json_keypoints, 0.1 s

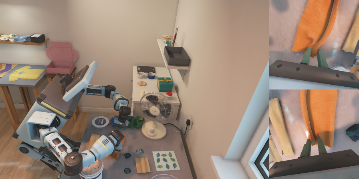R 493 -214 31, -24 19 -95, 97 0 -24, 22. L 521 -17 31, -25 -19 -95, -97 1 25, 22. Base. Camera 631 -1145 1129, 0 86 -52, 100 3 6
{"right": {"points": [522.1, -236.3, 145.8, 473.2, -213.7, 36.5, 513.5, -213.7, 26.4]}, "left": {"points": [550.3, 5.6, 145.0, 500.3, -16.7, 36.1, 541.5, -16.9, 25.5]}, "base": [0.0, 0.0, 0.000]}

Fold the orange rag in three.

{"right": {"points": [518.0, -236.6, 148.4, 484.5, -214.2, 33.5, 525.8, -214.3, 28.9]}, "left": {"points": [543.8, 5.9, 148.2, 509.3, -16.4, 33.5, 551.5, -16.7, 28.7]}, "base": [0.2, 0.0, 0.000]}
